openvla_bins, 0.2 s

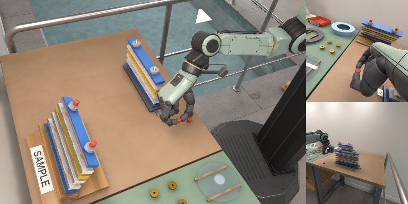R 78 67 930, 8 87 49, -88 29 -37, 4, tips 23 38 128, 24 70 131, 8 53 80, -14 50 71. Base. Camera 812, 9 -65 -75

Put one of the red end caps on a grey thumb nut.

119 90 120 129 130 129 1 128 129 127 128 128 128 128 128 128 128 128 128 128 128 128
